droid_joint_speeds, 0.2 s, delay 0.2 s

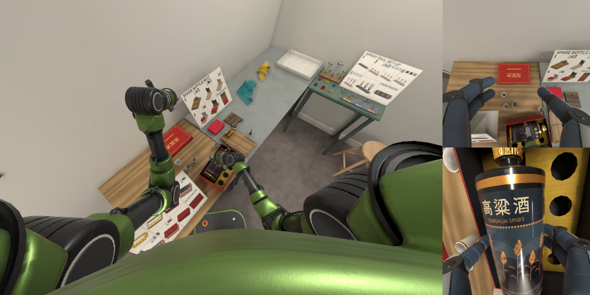R joints -18 -7 90 36 -43 131, 464 -36 875, 12 14 -98, -64 -74 -19, 81, tips 0 -49 145, 12 49 146, -12 49 147. L joints -10 19 133 6 -101 129, 576 178 1297, 45 35 -82, 61 -80 0, 70, tips 0 44 145, 12 -43 146, -12 -42 147. Torso joints 796. Base. Camera 99 -9 1783, 47 -6 -88, -13 -99 0

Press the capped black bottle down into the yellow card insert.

[0.00, 0.02, -0.11, 0.06, 0.07, -0.07, 0.48, 0.000, 0.000, 0.000, 0.000, 0.000, 0.000, 0.000, 0.000, 0.000, 0.00, 0.00, 0.00, 0.00, 0.00, 0.00, 0.44, 0.000, 0.000, 0.000, 0.000, 0.000, 0.000, 0.000, 0.000, 0.000, 0.000, 0.000, 0.000, 0.00]
